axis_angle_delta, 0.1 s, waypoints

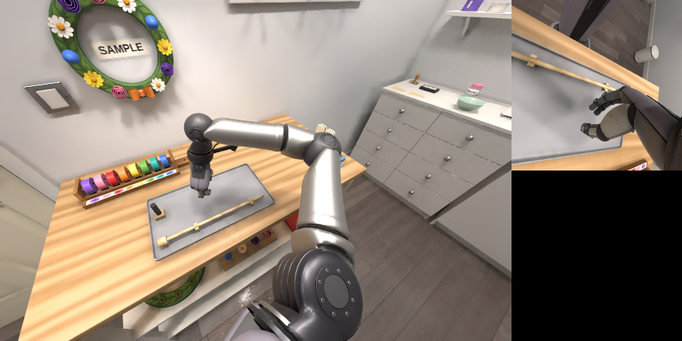R 440 -236 99, 37 -30 -88, -44 78 -45, 25, tips 13 21 105, 20 58 106, 6 58 105, -9 34 55. Base. Head -50 45. Camera 102 -65 516, 45 -54 -71, -77 -64 0

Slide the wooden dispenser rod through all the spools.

position: -2.8 4.2 -0.3; rotation: 0.03 0.41 0.91 21.4; gripper: 2.4; thumb: 0.0 0.1 0.0; index: 0.0 0.0 0.0; middle: 0.0 0.0 0.0; ring: 0.0 0.0 0.0
base: 0.0 -0.1 0.0
head: 0.7 -0.3
